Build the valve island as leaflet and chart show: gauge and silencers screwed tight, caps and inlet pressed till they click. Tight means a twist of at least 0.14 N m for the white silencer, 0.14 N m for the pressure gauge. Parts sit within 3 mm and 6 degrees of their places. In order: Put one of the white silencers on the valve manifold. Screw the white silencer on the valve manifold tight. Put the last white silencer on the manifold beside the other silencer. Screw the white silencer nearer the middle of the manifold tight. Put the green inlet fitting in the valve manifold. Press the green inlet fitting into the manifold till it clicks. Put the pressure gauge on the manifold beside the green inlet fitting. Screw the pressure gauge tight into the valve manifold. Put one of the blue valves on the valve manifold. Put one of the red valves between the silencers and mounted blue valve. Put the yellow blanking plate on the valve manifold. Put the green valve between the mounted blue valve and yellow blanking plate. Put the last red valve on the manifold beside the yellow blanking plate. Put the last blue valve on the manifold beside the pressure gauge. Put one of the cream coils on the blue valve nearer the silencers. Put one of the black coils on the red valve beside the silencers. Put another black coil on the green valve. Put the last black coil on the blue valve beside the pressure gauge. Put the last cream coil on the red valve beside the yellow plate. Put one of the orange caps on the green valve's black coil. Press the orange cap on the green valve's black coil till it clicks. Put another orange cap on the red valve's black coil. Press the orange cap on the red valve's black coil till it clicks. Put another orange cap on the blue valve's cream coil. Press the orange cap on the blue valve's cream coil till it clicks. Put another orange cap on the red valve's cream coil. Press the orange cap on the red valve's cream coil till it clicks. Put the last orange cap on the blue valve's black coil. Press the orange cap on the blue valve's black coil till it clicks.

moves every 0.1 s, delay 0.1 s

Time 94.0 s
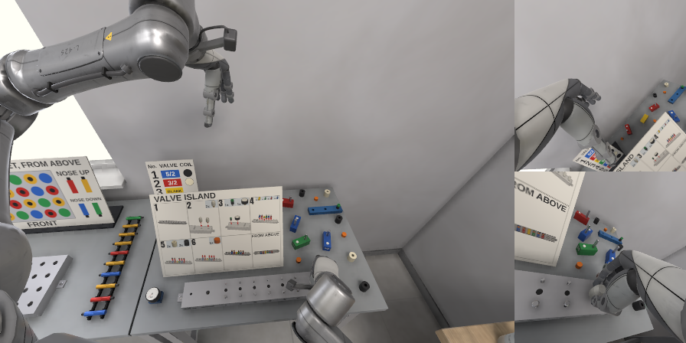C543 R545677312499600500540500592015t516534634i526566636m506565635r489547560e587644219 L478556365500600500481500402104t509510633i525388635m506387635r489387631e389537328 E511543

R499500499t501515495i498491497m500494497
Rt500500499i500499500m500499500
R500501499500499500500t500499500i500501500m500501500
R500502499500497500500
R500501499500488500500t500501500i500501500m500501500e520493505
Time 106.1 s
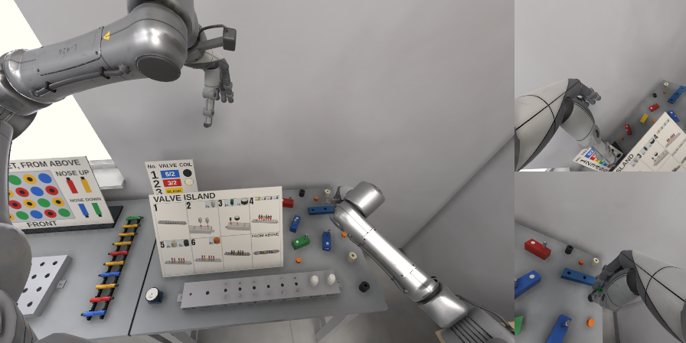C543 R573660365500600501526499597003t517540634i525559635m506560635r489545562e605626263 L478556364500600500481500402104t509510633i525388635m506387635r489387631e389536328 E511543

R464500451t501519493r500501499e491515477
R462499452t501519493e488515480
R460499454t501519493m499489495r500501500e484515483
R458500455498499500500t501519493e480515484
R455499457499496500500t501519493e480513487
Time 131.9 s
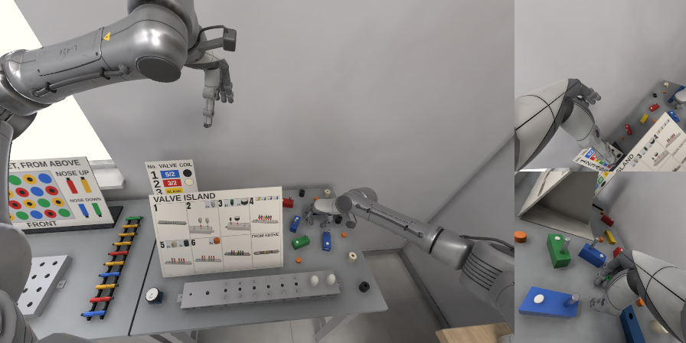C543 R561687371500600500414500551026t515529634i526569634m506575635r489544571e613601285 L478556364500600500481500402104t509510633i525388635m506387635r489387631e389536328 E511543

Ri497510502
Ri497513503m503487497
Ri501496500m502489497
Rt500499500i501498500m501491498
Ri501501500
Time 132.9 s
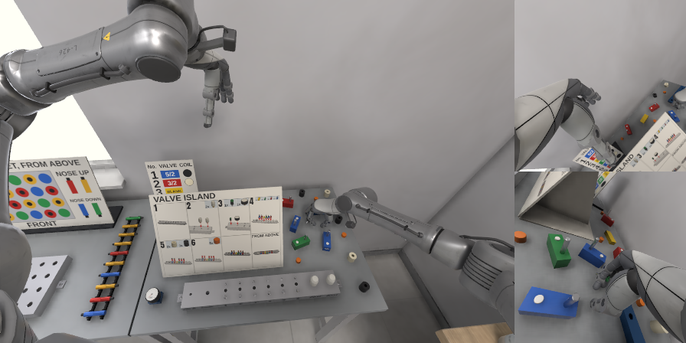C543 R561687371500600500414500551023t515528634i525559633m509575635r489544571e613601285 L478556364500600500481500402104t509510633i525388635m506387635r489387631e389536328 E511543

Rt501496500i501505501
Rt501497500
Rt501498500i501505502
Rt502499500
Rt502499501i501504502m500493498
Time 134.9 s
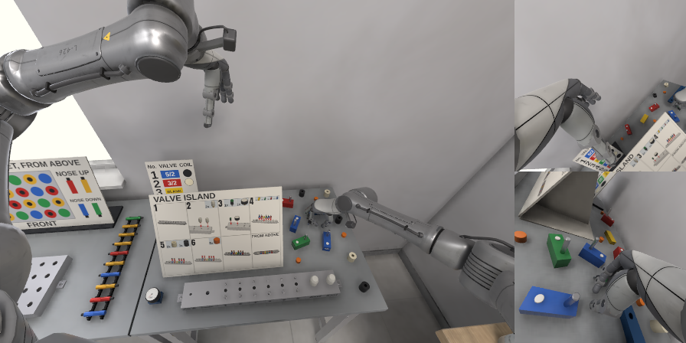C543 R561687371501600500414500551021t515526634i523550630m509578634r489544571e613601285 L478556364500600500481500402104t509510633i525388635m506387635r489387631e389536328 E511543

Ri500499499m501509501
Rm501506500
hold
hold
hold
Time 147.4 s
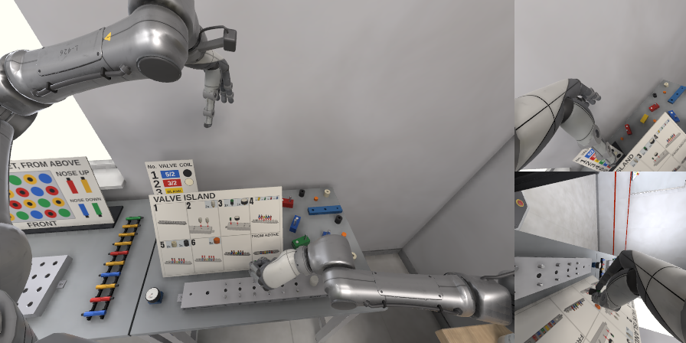C543 R496653313449564558426501433000t517539634i517562635m507547574r489545565e620605274 L478556364500600500481500402104t509510633i525388635m506387635r489387631e389536328 E511543

R443503483
R443504487
R442507489
R444511490e445530498
R449518491e449526494
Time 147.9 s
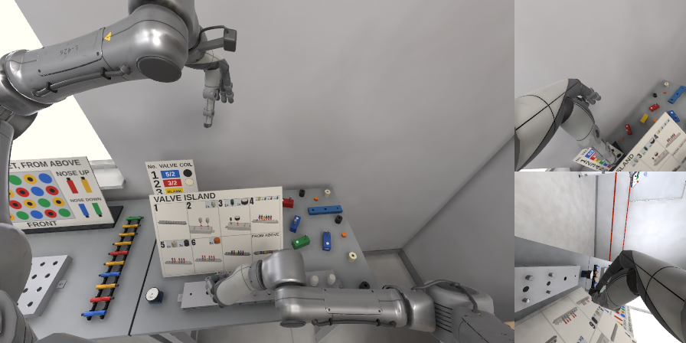C543 R467656306444561556429500429000t517539634i517562635m507547574r489545565e595624276 L478556364500600500481500402104t509510633i525388635m506387635r489387631e389536328 E511543

R458526493
R472530494
R485531496501500501500
R495525498
R500517499
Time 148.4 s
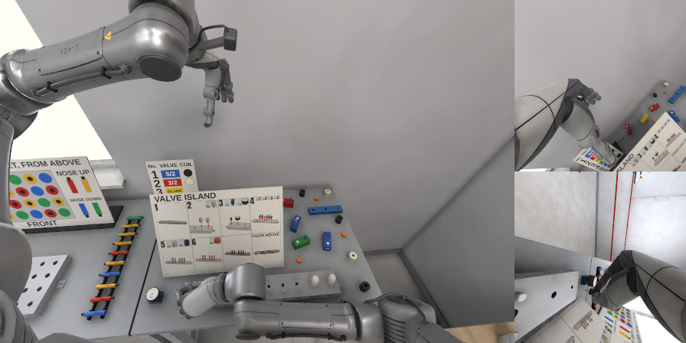C543 R448669303444561556429500429000t517539634i517562635m507547574r489545565e576633272 L478556364500600500481500402104t509510633i525388635m506387635r489387631e390536328 E511543

hold
R502503499t501507498
Rm500500499r500500499
Rm500500498
R501499499r500501498
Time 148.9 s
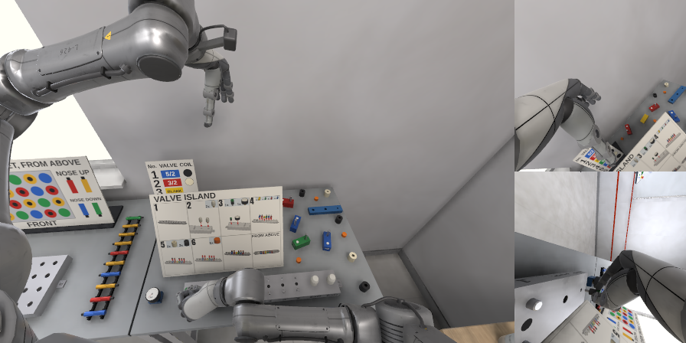C543 R448674303444561557429500429000t517539634i517562635m507547573r489545565e575634271 L478556364500600500481500402104t509510633i525388635m506387635r489387631e390536328 E511543

Rm500500498
R502499500
R502500500
hold
hold
hold
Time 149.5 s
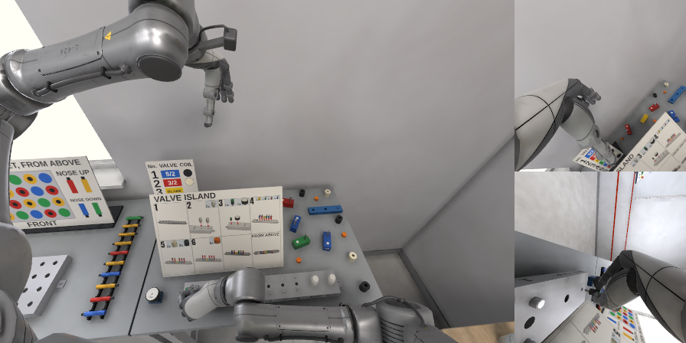C543 R448674304444561556429500429000t517540634i517562635m507548571r489546563e576634271 L478556364500600500481500402104t509510633i525388635m506387635r489387631e389536328 E511543

R501501499
R501503499
R501504499
R501503498
hold
hold
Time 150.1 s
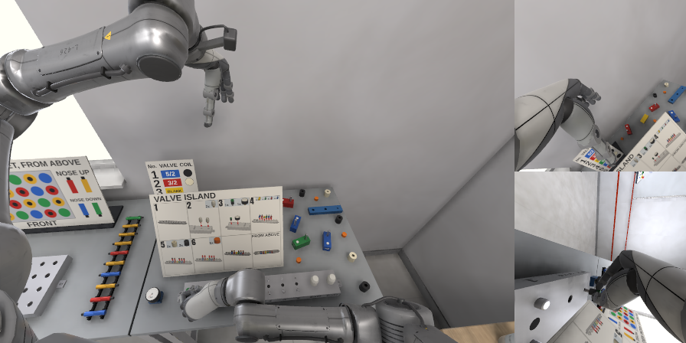C543 R448675304444561556429500429000t517540634i517562635m507548571r489546563e576634271 L478556364500600500481500402104t509510633i525388635m506387635r489387631e389536328 E511543

hold
R501500499
hold
R501501499
R501502499
R501502499
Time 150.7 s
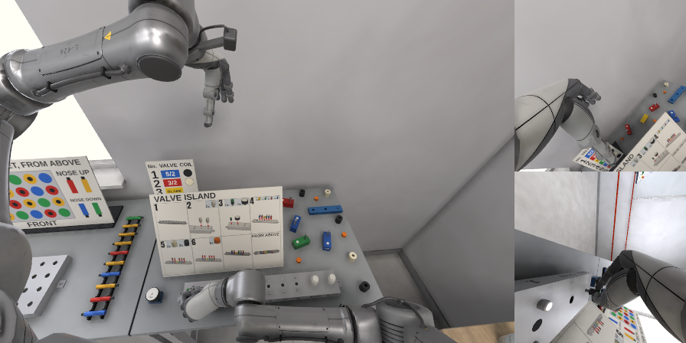C543 R448676304444561556429500429000t517540634i517562635m507548571r489546563e576634271 L478556364500600500481500402104t509510633i525388635m506387635r489387631e389536328 E511543

R501502499
hold
hold
hold
R501500499
R501501499
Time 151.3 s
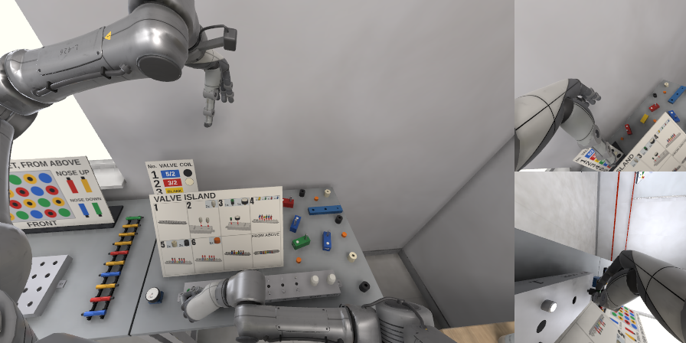C543 R448677304444561556429500429000t517540634i517562635m507548571r489546563e576634271 L478556364500600500481500402104t509510633i525388635m506387635r489387631e390536328 E511543

hold
R500501498
hold
R501500499
hold
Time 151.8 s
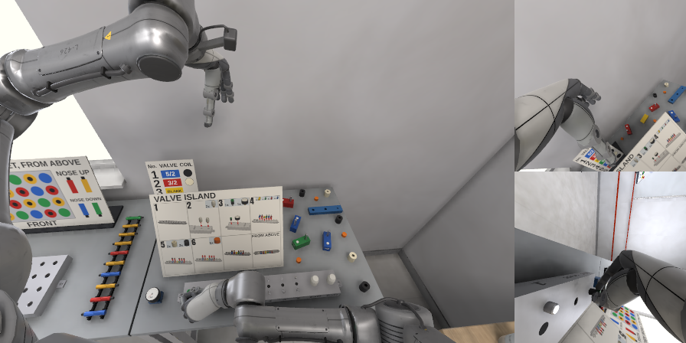C543 R448678303444561556429500429000t517540634i517562635m507548571r489546563e575634270 L478556364500600500481500402104t509510633i525388635m506387635r489387631e389536328 E511543

R501499499
Rt501505499i500496499r500500499
Rt500502500i500499500r500500499
Rt500499500i500501500r500500501
Rr500500501
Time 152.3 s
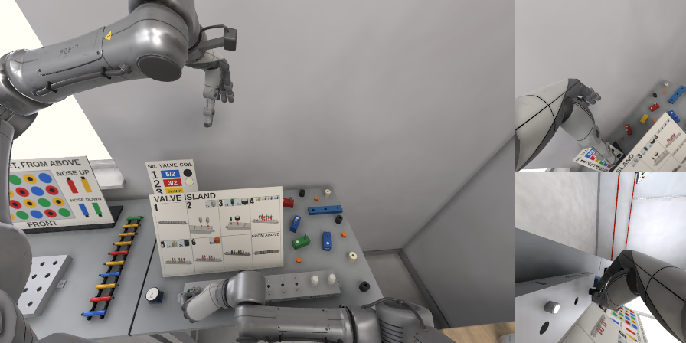C543 R448678304444561556429500429000t517540634i517563635m507548571r489546562e576634271 L478556364500600500481500402104t509510633i525388635m506387635r489387631e390536328 E511543

Rt500499500i500501500
Rt500499500i500501500
Rt500497500i500503500
R501496499t499492500i500507500m500500502r500499502
R501493499499500499500t499492500i499508500m500501504r500498505
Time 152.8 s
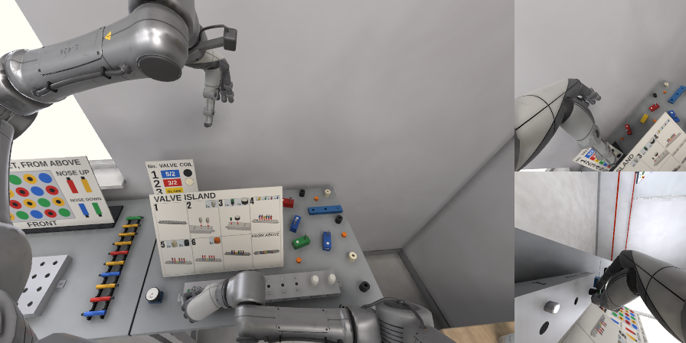C543 R448678304444561556429500429003t516537634i517565635m507548571r489546563e576634271 L478556364500600500481500402104t509510633i525388635m506387635r489387631e389536328 E511543

R500487499496500496500i499505500m499500505r500499505
R499482500492500492500i499502500m499501504r500499505e493489519
R498478501486500486500t500499500e485480535
R498476502480500480500m500500502r500500502e476468550
R496476503474500473500m500500502e464455560
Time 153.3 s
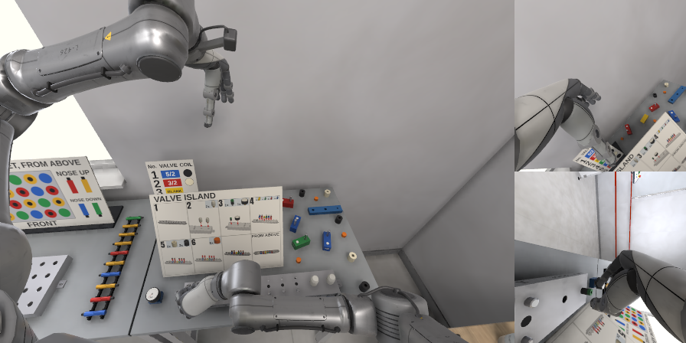C543 R448672304451572549429500430014t515530634i517572635m507548576r489544570e573630278 L478556364500600500481500402104t509510633i525388635m506387635r489387631e389536328 E511543

R496478504470500469500m500500502
R495482503470500469500m500500502
R496487502472500472500e447448539
R498491500482500482500e464462525
Rm500499501
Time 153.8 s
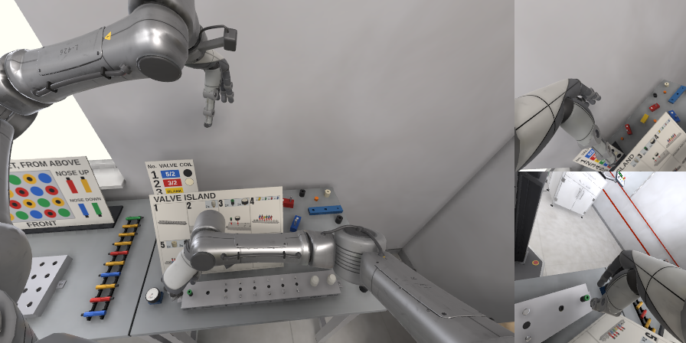C543 R448664304494600507429500430014t515529634i516572635m507548579r489544571e552607303 L478556364500600500481500402104t509510633i525388635m506387635r489387631e390536328 E511543

hold
R502499499
Ri500501501
Rt499496501i500506502m500500505
Rt497484502i501517502m499504522
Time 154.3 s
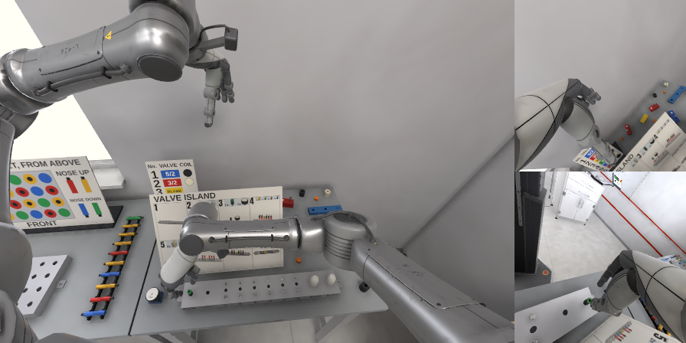C543 R448663304500600500429500430014t515529634i516572635m507547580r489544571e548602306 L478556364500600500481500402104t509510633i525388635m506387635r489387631e390536328 E511543

Rt495471501i504529501m498527546
Rt495466498i508532498m497551549
Rt496475497i506523497m501554532
Ri505511497m502542510
Rm502522501
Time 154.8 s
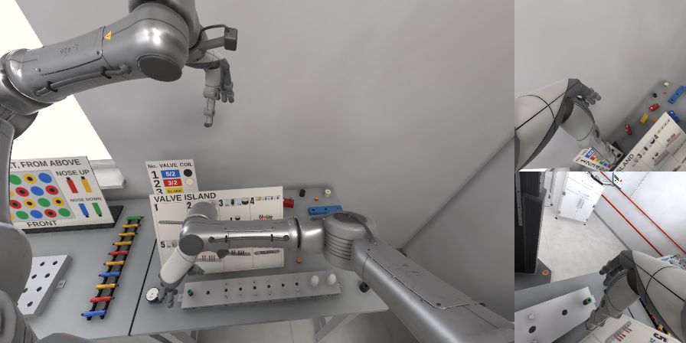C543 R448663304500600500429500430089t509494634i523609636m504591635r489544571e548602306 L478556364500600500481500402104t509510633i525388635m506387635r489387631e390536328 E511543

hold
R500499499500501500500t500502501i501501500m500497500
R501498499500505500500t501505501i501499500m500490500e503494504
R501498499500510500500t501509500i501496499m500489499e507489508
R501497499500513500500t502510500i500492499m500490499
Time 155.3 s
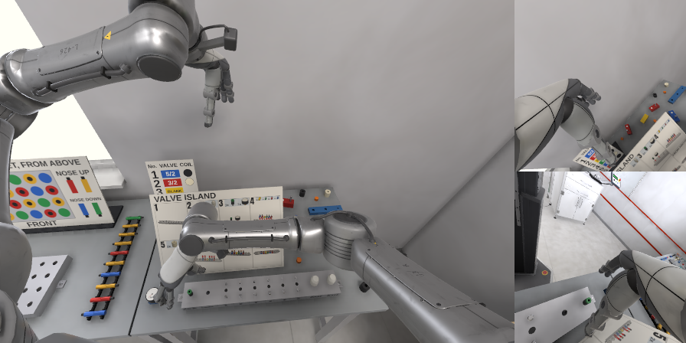C543 R448663304500600500427500432100t509492634i525609636m506607636r489544571e548602306 L478556364500600500481500402104t509510633i525388635m506387635r489387631e390536328 E511543

R499496499500515501500i500491499m500490500
R499498500500515501500t501505499i500491499m500489500
R498501500500515500500t501507500i500490500m501489500
R498504500500516500500t501509500i500489500m501489500
R499506500500516500500t502511500i500489500m500489500
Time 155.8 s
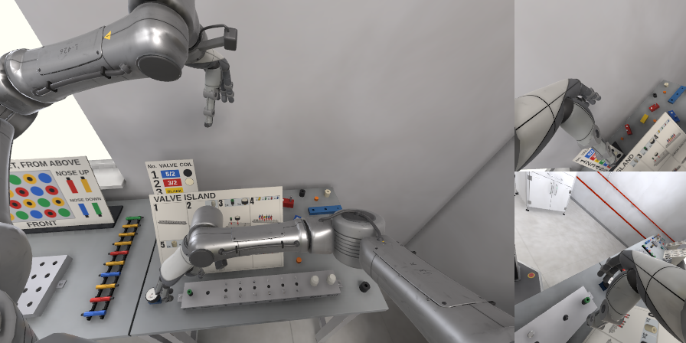C543 R447662304501600500412500452072t511504634i525594635m506590635r489544571e553602306 L478556364500600500481500402104t509510633i525388635m506387635r489387631e390536328 E511543

R500508499501515501500t502511500i500489500m500489500
R501509499501512501500t502511500i500489500m500489500
R501508498501508500500t502511500i500489500m500494500
R501506498t502510500i500490500m500495500
R500503499t501509500i500496500m500497500
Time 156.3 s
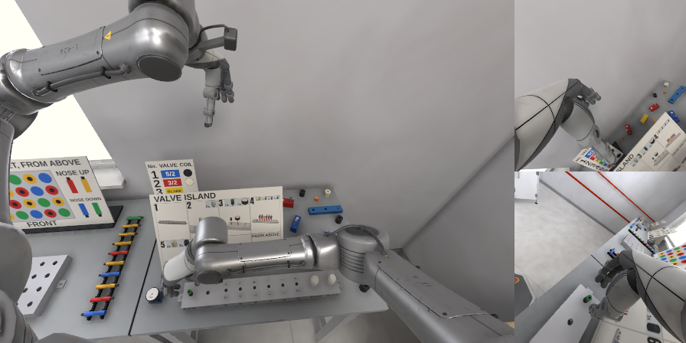C543 R447667305500600500403500474039t514520634i525577635m507574635r489544571e556609301 L478556364500600500481500402104t509510633i525388635m506387635r489387631e390536328 E511543

R501502499t501504500m500500501
Rt500502500i500498500m500497500
Rt500499500i500499500m500499500
Rt500502500i500498500
Rt500503500m500498500
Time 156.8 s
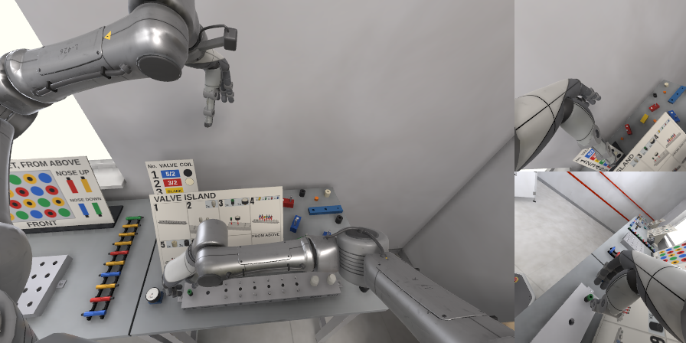C543 R447668305501600500403501474027t515528634i525571635m507571635r489544571e556610301 L478556364500600500481500402104t509510633i525388635m506387635r489387631e390536328 E511543

R500500499t500500501m499500500
R500505499t500499500m500499500
R501511499500500501500t500506499i500497500m500498499
R501517499t500502500i500500501m500501500
R501520499i500501500m500501500
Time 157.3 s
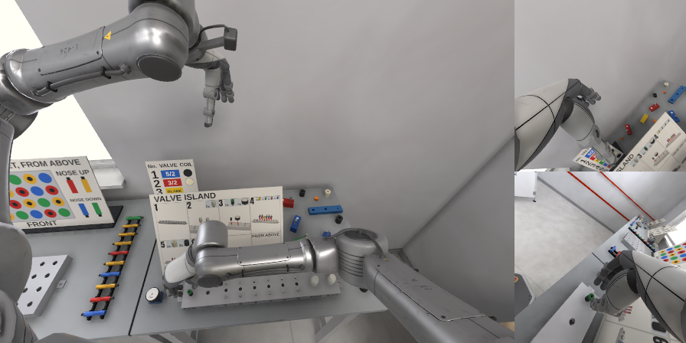C543 R446669305501600500403501474025t515529634i525570635m507570635r489544571e556611300 L478556364500600500481500402104t509510633i525388635m506387635r489387631e390536328 E511543

R501517499i500501500
R501512499
R501506499
hold
hold
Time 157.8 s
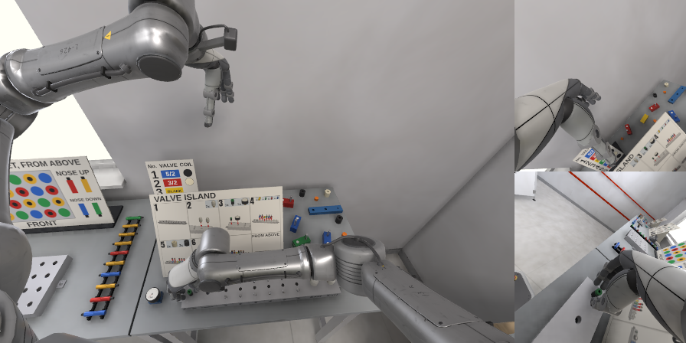C543 R446678305500600500403500474023t515531634i525570635m507570635r489544571e555614297 L478556364500600500481500402104t509510633i525388635m506387635r489387631e390536328 E511543

hold
Rt501504500i500496500m500497500
Rt501506500i500495500m500495500
Ri500495500
Rt501505500i500495500m500495500
Rt501505500i500495500m500495500
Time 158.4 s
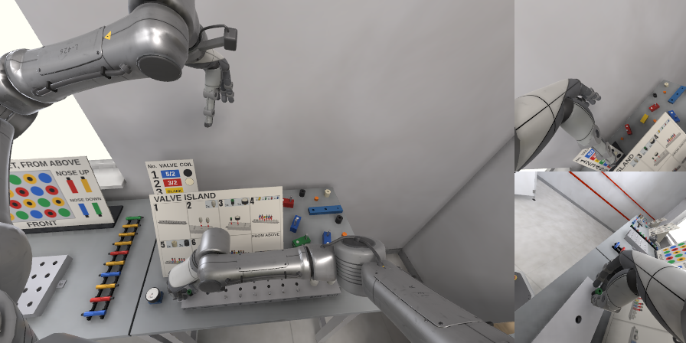C543 R447678305500600500403500474013t516536634i525565636m507566635r489544571e555614297 L478556364500600500481500402104t509510633i525388635m506387635r489387631e390536328 E511543

Ri500495500m500495500
Rt500499500i500494500m500495500
Ri500497500m500495500
Rt501507498i499497499m500498499
Rt502518495i499496498m500497498r500500498
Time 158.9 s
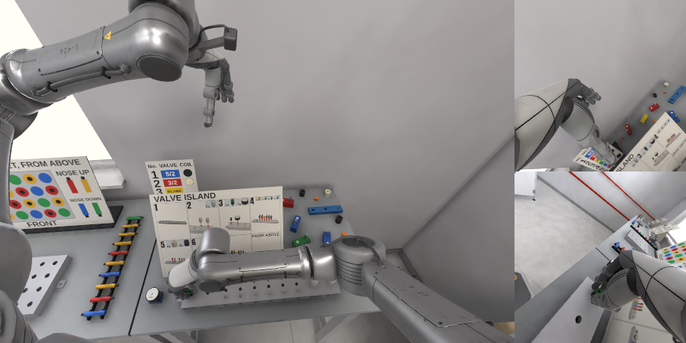C543 R446678305500600500403500474007t516536635i526559636m507559636r489544571e555614297 L478556364500600500481500402104t509510633i525388635m506387635r489387631e390536328 E511543

Rt503524492i498493497m499494496r500500497
Rt502521493i498491496
Rt502523491i497488495m499489495r500500497
Rt503527489i497485494m500488494r500500497
Rt503528488i497485494
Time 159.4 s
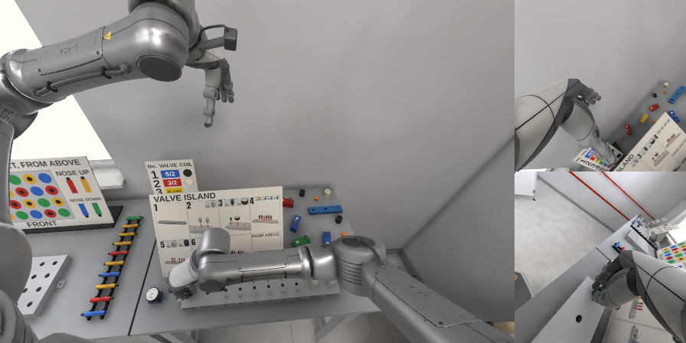C543 R447678305500600500403500474003t517541634i525560636m506559635r489544567e555614297 L478556364500600500481500402104t509510633i525388635m506387635r489387631e390536328 E511543

R500501498t503528488r500501497
R501503498t503528488r500501497
R501506498t503528488
R501508498t503528488r500501497
R501509498t503528487
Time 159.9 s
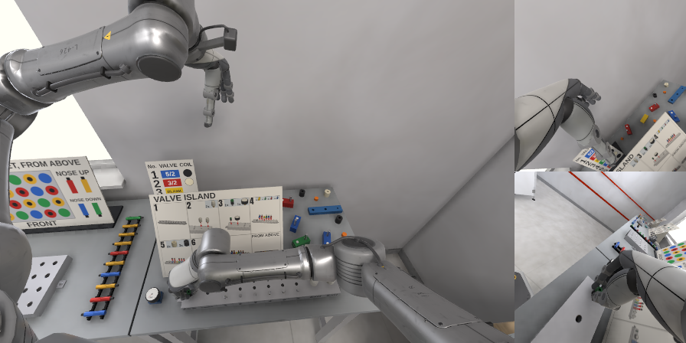C543 R446679305499600500403499474002t517540634i526559635m507558635r489545563e555614297 L478556364500600500481500402104t509510633i525388635m506387635r489387631e389536328 E511543

R501511498t503528487r500501498
Rt503529487m499489494r500501499
R501510498t503529488
Rt503529488
Rt503529488
Rt503529488
Rt503529488
Rt503529488
R501507498t503529488
R501503498t503529488
R501501498t503529488
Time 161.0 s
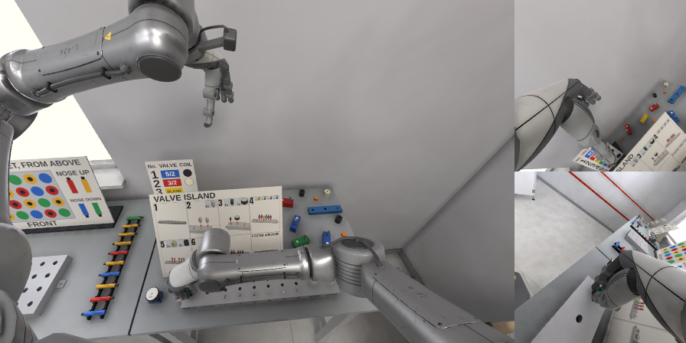C543 R446679306499600500403499474002t517540634i526558635m507558634r489547560e554614298 L478556364500600500481500402104t509510633i525388635m506387635r489387631e389536328 E511543

R501498498t503529488
R501496497t503529488
R500495497t503528488
Rt503528488m499488493
Rt503528488
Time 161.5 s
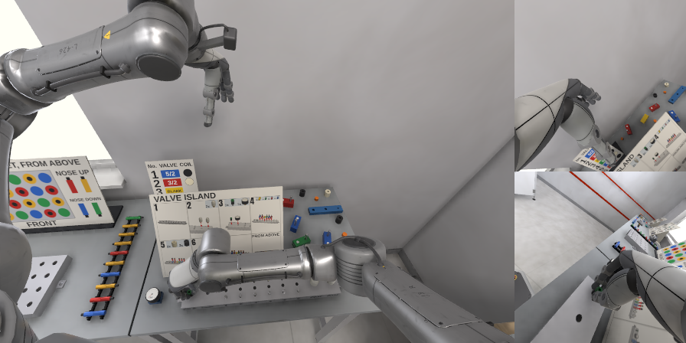C543 R447678305500600500403500474002t517540634i526559636m507559635r489547560e555614297 L478556364500600500481500402104t509510633i525388635m506387635r489387631e390536328 E511543

Rt503528488
Rt503528488
Rt503528488
Rt503528488 Lr500502500
Rt503528488 Lr499521500
Rt503528488 Li501500500r499555485
Rt503528488 Lr500564458
Rt503528488 Lr501546444
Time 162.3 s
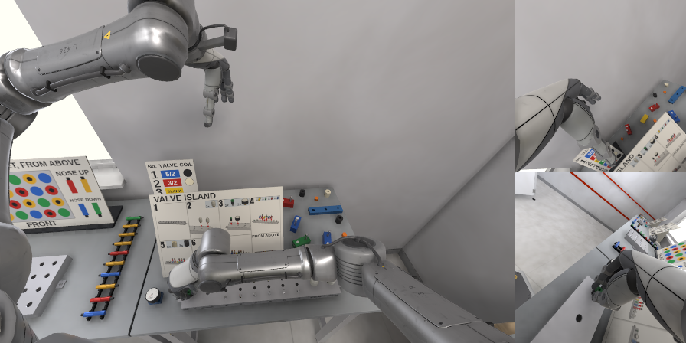C543 R447678305500600500403500474002t517540634i526559636m507559635r489547560e555614297 L478556364500600500481500402104t509510633i525388635m506387635r488411630e390536328 E511543

Rt503528488 Lr502517456
Rt503528488
Rt503528488m499487493 Lr501500493
Rt502521492i497489496m499490495 L501499498500501500500t501496501i500502501m500502500
R500497498t501507498i499496499m500497499 L498501498500506500500t501493501i500506501m500505500
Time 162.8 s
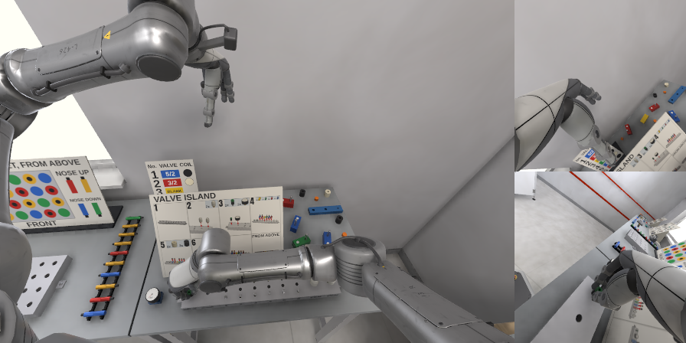C543 R447678305500600500403500474002t517540634i526559636m507559635r489547560e555614297 L478556364500600500481500402104t509510633i526388635m506387635r489457573e390536328 E511543

R500498498t500499500i500501500m500501500 L493504499500512500500t502490501i500509501m500509500
L484510500500517500500t502490500i500509500m500510500
Ri500501500m500501500 L476514501501520500500t502491500i500503498m500511500
R501495499t500501500i500501500m500501500 L467520503500523500500t502491500m500511500
R501490499t500499499i500503499m500503499 L461525504500525500500t502490500i500502498m500511500
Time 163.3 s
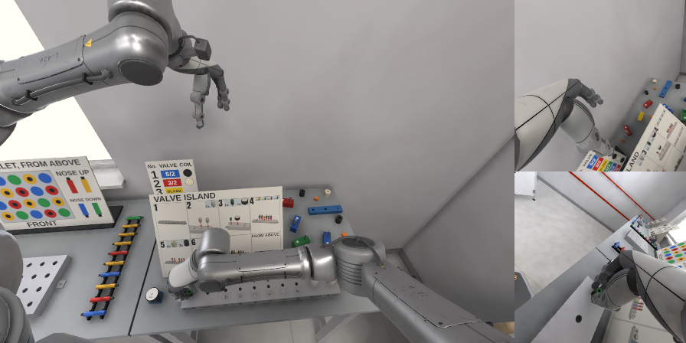C543 R446678305500600500403500474007t516537635i527561636m507560635r489547560e555614297 L472560365500600500459500409081t511497634i526401637m506399635r490457571e380540321 E511543

R503481499t499495499i500507499m500507499r500499503 L458530502500526499500t502490500i500506500m500511500
R507473499t499494499i499507500m500506500r500499506 L458533498500527499500t502491500i500510500m500510500
R519469500t499497500 L462536491500529500500t500497500i500511500m500505500
R530468501499501500500r500499506 L466539485500530500500t500498500i500511500m500504500
R542470503r500499505 L471541479500530500500t500498500i500504500
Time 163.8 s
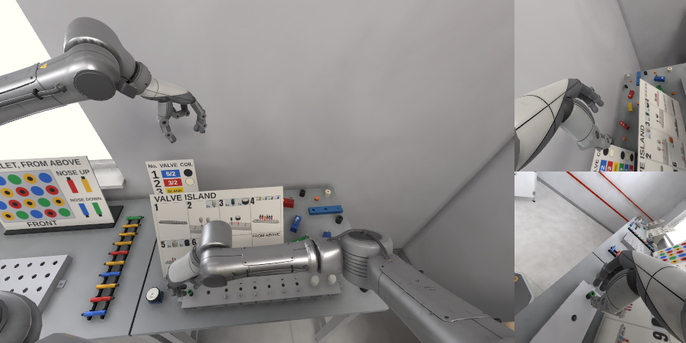C543 R450668305500600500403500474019t516532634i526568635m507567635r489545565e560611300 L452576366500600500422500437056t513484634i525410635m506415635r490457571e362543300 E511543

R549472503r500498504 L474542476500530500500t500501500m500501500
R553476504 L477542472500530500500t500491499i500504500m500505499r500499499
R553478504r500499501 L478542470499530501500t500499500i500502500m501500500r499500500
R554481504500501499500 L480542469499529501500t500493499i500504499m500503499
R555482503 L482542467499528501500t500503500i500499500m500498500r500500501
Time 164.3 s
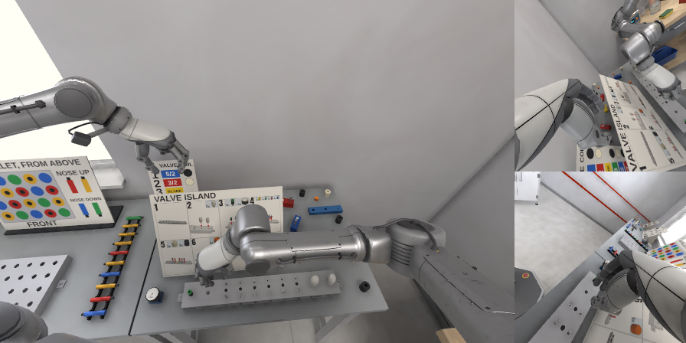C543 R471656307499600500403499476019t516533634i526568636m507567635r489543571e584603302 L439595355501600501402501480047t513480634i526416635m506418635r490456571e354544287 E511543

R556484503499501499500 L484542466499526501500i500499500
R556484504 L485542464499524501500m500498501e498511496
R556485504 L486542464499522501500
R556486504499501499500 L487542463499520501500
R556486504e544468480 L488541463499515501500
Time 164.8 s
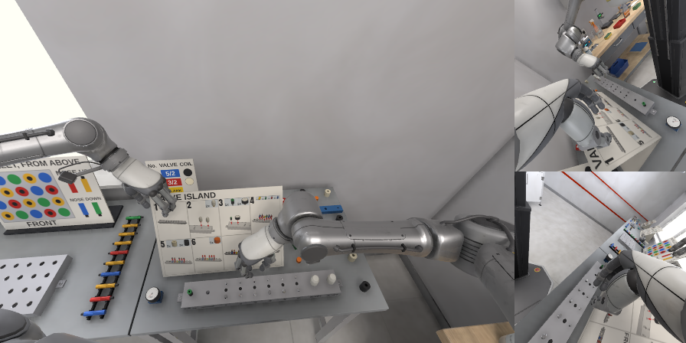C543 R501645309499600500403499477019t516533634i526568636m507567635r489543571e610591295 L428619338501600501404500529049t513482634i526416635m507417635r489456572e352548282 E511543

R556486503e543466477 L489541463500509501500
R557486504500501499500e540467474 L489540462500505501500
R557487504e537468472 L490540462
R557488504 L491540463
R556488504499501500500 L492541464
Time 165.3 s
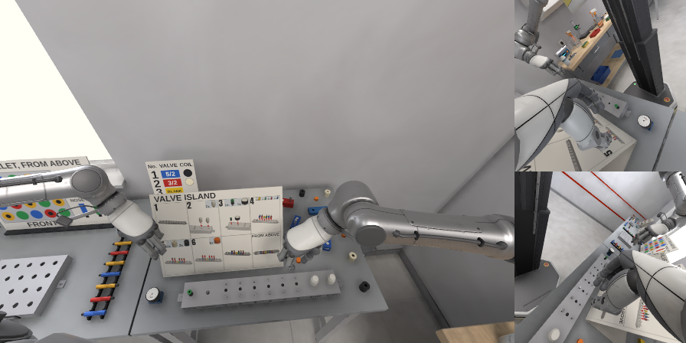C543 R529639311500600500402500479019t516533634i526568636m507567635r489543571e631576282 L422641319500600500410500544049t513482634i526416635m507417636r489456572e350551276 E511543

R557489504 L493543468
R557490505500501499500 L494543474
R558493504 L496538482
R558495505499501499500 L497532489
R556498504 L499522495
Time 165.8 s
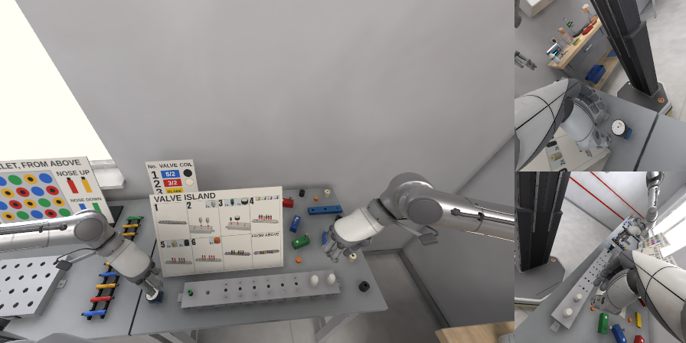C543 R554634313500600501402500480019t516533634i526568636m507567635r489543571e645563265 L418661306500600500410500544049t513482634i526416635m507417636r489456572e348561270 E511543

R553503504 L500514498
R544509503500501499500e506492485 L501505499
R532514502
R518514500 L500499499
R508512499
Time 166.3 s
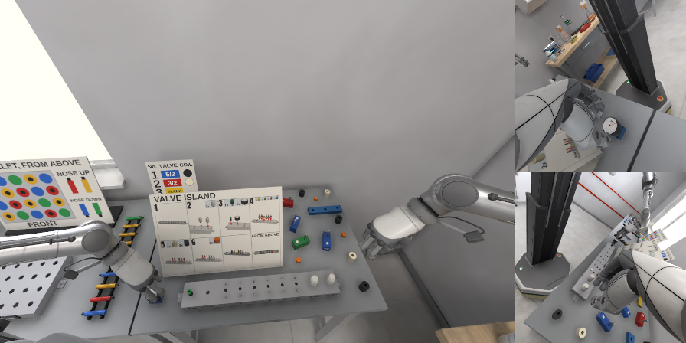C543 R581637316500600500402500482019t516533634i526568636m507567635r489543571e649557255 L417670304500600500410500544049t513482634i526416635m507417636r489456572e348566270 E511543

hold
hold
R500499499
hold
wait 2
R499500499
